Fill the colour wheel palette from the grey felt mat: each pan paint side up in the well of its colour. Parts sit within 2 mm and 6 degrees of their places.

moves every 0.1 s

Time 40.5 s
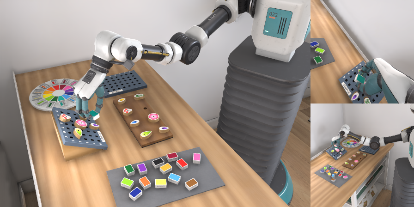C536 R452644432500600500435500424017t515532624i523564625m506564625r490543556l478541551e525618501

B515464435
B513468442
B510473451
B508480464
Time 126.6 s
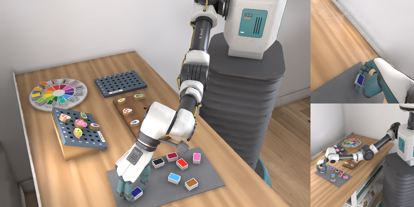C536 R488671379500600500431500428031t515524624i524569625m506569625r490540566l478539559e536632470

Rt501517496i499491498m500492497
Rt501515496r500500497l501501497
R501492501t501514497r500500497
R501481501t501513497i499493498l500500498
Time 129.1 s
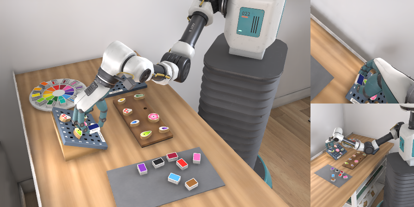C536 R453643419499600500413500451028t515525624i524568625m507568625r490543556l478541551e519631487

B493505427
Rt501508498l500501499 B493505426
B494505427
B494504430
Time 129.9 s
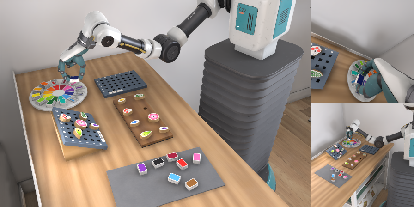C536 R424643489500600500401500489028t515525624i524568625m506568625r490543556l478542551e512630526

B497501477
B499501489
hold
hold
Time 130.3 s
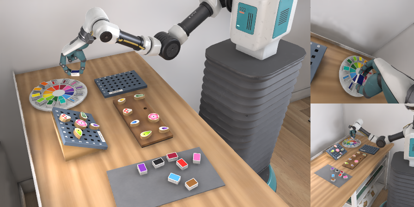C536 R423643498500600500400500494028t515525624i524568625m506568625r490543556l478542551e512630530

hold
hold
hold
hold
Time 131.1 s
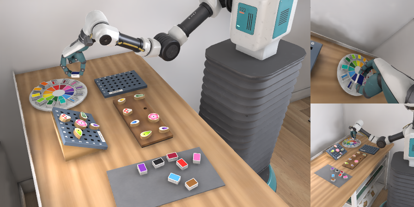C536 R422648501500600500400500499028t515525624i524568625m506568625r490543556l478542551e512632532

R498538511500507500500
R500539505500505500500
R501532502
R502521500
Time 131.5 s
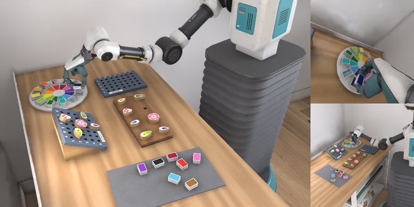C536 R421662503500600500400500505028t515525624i524568625m506568625r490543556l478542551e515638535

R502514500
R501506500
R501502500
R501499500
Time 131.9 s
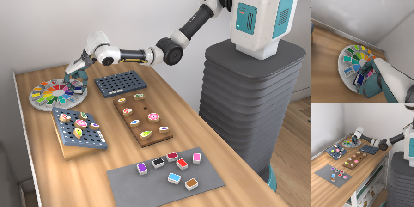C536 R421667503500600500400500505028t515525624i524568625m506568625r490543556l478542551e516639536

hold
hold
R502500500500501500500
R502502500
R502503500
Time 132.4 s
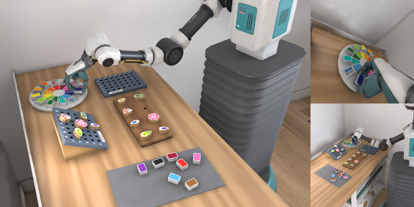C536 R421667503500600500400500506028t515525624i524568625m506568625r490543556l478542551e516640536

R501502500
R501502500
hold
R501499500
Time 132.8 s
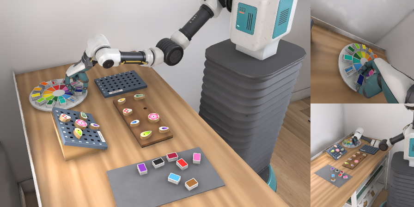C536 R421669504500600500400500506028t515525624i524568625m506568625r490543556l478542551e516640536

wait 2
Rt501508498i499496499m500497499
Rt500503500i500499500m500499500
Rt500499500i500501500m500501500
Rt500497500i500503500m500503500
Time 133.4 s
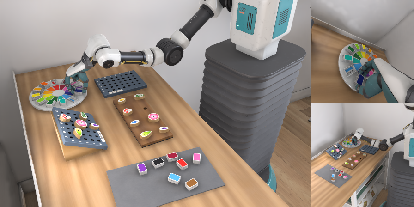C536 R421669504500600500400500506029t515524624i524568625m506568625r490543556l478542551e516640536

Rt500496500i500505500m500505500
hold
Ri500503500m500503500r500499502l500499501
Rt500498500i500502500m500502500r500498506l501497503
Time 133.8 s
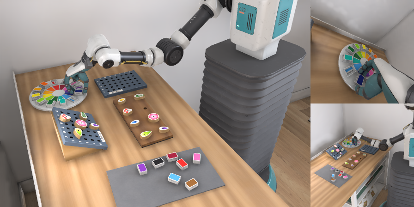C536 R421669504500600500400500506038t515520624i524573625m506573625r490542556l478542551e516640536

R502497500r500499505l501498506
R502489500r500499503l501499504
R502480499m500501500r500500502l500500502
R502468498r500500502l500500502
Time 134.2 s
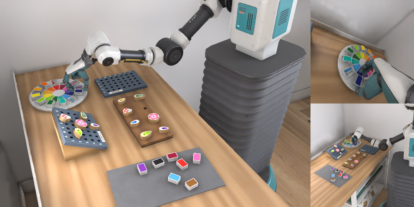C536 R421667504500600500400500506040t515519624i524574625m506574625r490541561l478540556e516639536

R503461496500499500500
R507461487500498500500r500500502
R511467479500497500500r500500502l501500502
R513477475500497500500r500500502
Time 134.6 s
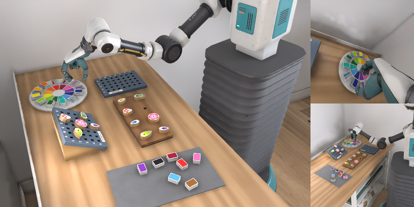C536 R424651499500600500400500503041t515519624i524574625m506575625r490541564l478540558e515634531

R512486477500497500500r500500502
R510494482l500499501
R507496488r500499501
hold
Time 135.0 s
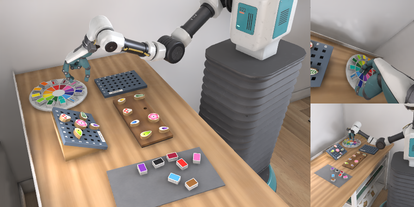C536 R428648491500600500400500501041t515519624i524574625m506575625r490541566l478539560e517632525

R502498498
hold
hold
R502498500
B499501503
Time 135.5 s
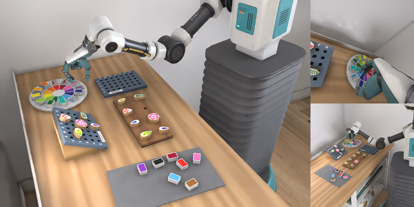C536 R428648490500600500400500501041t515519624i524574625m506575625r490540566l478539560e517632525

B496505513
B491509527
B485514540
B481518551
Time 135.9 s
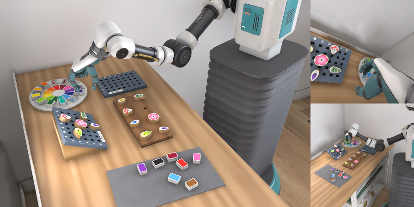C536 R440648473500600500400500491041t515519624i524574625m506575625r490540566l478539560e524632518

B478521560
B475523568
B474524572
B474524573
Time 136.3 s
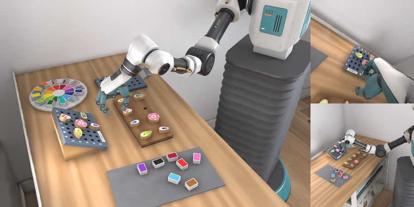C536 R468648443500600500404500473041t515519624i524574625m506575625r490540566l478539560e544632501

B474523570
B476522566
B479520559
B482517549
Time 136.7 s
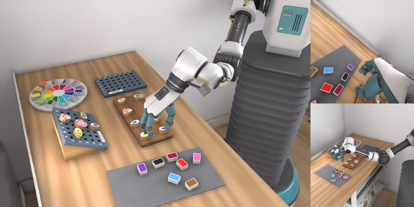C536 R508647415500600500412500453041t515519624i524574625m506575625r490540566l478539560e567632489

B486513538
B492508525
B497504511
hold
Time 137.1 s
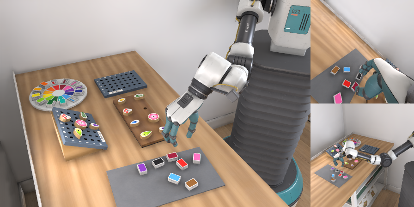C536 R521647408500600500415500447041t515519624i524574625m506575625r490540566l478539560e577632485

hold
hold
hold
hold
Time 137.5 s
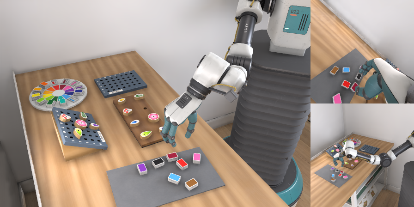C536 R520648408500600500415500447041t515519624i524574625m506575625r490540566l478539560e577632485

hold
hold
hold
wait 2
R506507498500498500500t500501500
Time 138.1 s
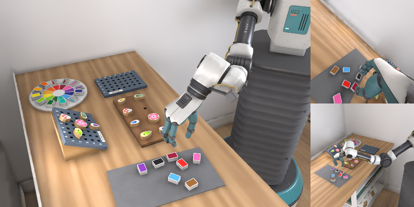C536 R520648408500600500415500447041t515519624i524574625m506575625r490540566l478539560e577632485

R509518496500497500500t501507500i499497500m500497500r500500499l501501499
R509531497500497500500t500502500i500499500m500499500r501500500l501500500
R505537499500497501500t501508499i500496500m500496500r500500499l501500499
R503537500t500501500i500499500m500499500r500500501l500500501
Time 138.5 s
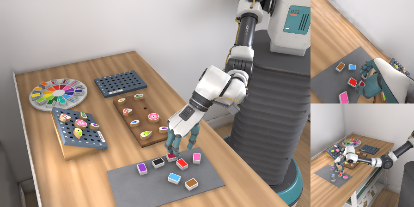C536 R523660407500600500418500443034t515523624i524572625m506573625r490540566l479539559e579637488

R502530500t500507499i500497500m500497500r500500499l500500499
R501521500t499500500i500499500m500499500r500500501l500500501
R501513501t499497500
R501506501t500495501
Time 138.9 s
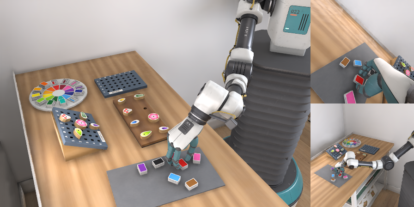C536 R523670407500600500418500443029t515526624i524570625m506571625r490540566l479539560e580640490

R501503501
hold
hold
hold
Rt500506500i500496500m500496500
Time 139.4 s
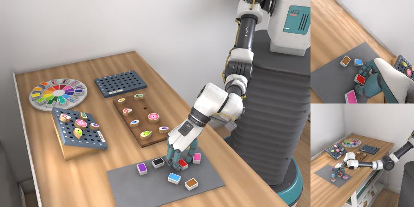C536 R523671407500600500418500443033t515522624i524570625m506571625r490540566l479539560e580640490

hold
Rt500506500i500496500m500496500
Rt500505500i500496500m500496500
Ri500496500m500496500
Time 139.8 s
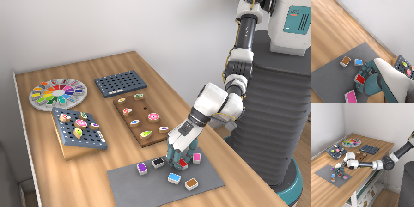C536 R523671407500600500418500443022t515529625i524566625m506566625r490540566l479539560e580640490

Rt500504499i500498500m500499500r500500499l500500499
Rt501510497i499496499m500497499r500500497l500500498
Rt501514495i499494498m500495498l501500497
R502496501t501511496i499495498r500500497
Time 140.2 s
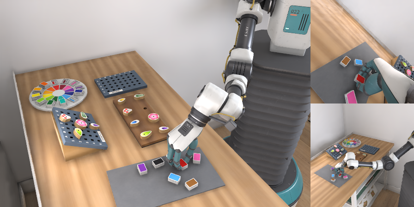C536 R523671407500600500418500443018t516532624i523565625m506565625r490540564l479539558e580640490

R502487501t501511497i499493498m500494498r500500497l501501497
R500475502r500500497
R492465506499499500500t501512497i499492498m500493498r500500497l500500498
R482461513i499493498r500500497l500500498
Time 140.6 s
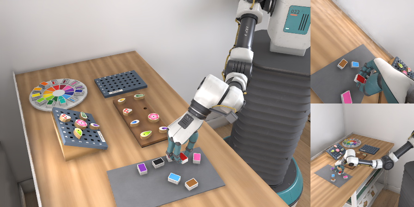C536 R522663408500600500418499443017t515531624i523564625m506564625r490540561l479540555e579638489

R470466522500498500500m500494498l500500498
R462475529500497500500t501511497i499494499m500495498r500501497l500501498
R457484533i500495499l500501498
R455487533500498500500t501510498
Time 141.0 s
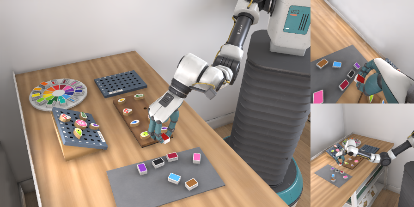C536 R506652418500600499420499440017t515531624i523564625m506564625r490541558l479540553e566637494

R456490533t500509497m499496498r500501499l500501499
R456491533500498500500t500508498i499496499l500501499
R456492533t500507498m500497499r499501499
R455493534500499500500i499497499r499502499
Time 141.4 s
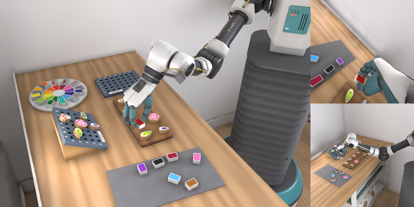C536 R486649432500600500421500438018t515531624i524564625m506564625r490542557l478541551e551635504

R455494534500499500500i500496499
R455495533500498500500
R456495533
R458496532
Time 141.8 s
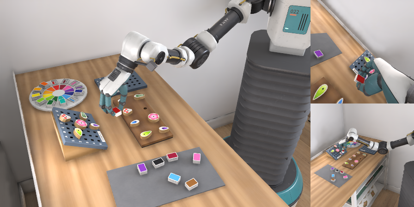C536 R466648445501600500423501436018t515531624i524564625m507564625r490543556l478542551e539628513

R463497529
R469497524500499501500
R478497517
R486497511
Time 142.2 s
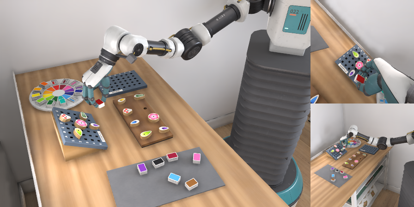C536 R452648455500600500424500436018t515531624i524564625m507564625r490543556l478542551e532621517

R494498506
hold
Rt501507499
hold
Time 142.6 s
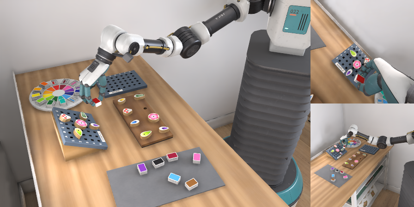C536 R450648456500600500423500436018t515531624i524564625m507564625r490543556l478542551e532620517

hold
hold
Rt501505498i499498499r500499501l501500501
Rt501504499m499498499r500499502l501499502
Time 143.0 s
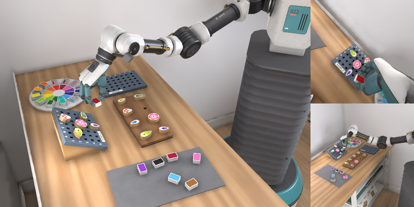C536 R450648456500600500423500436018t515531625i524564625m507564625r490543556l478542551e532620517

R503497501t501503499r500499503
Rt501505499m500497499l500499502
R502498501t501508498i500496499
Rt501510497m500496498r500501498l500501499
